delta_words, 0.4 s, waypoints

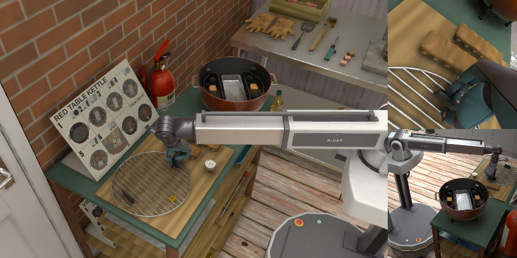R -68 1067 873, -20 95 -24, 62 31 72, 18, tips 15 31 122, 24 64 123, 7 64 123, -8 31 78, -18 32 70. Base. Camera 1981, 1 71 70, 100 -1 0

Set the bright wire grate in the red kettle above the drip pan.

R left 1 down 2 near 1 tipaway 0 close 10t500505500i500496499m500495500r500500500l501501500 B500500500
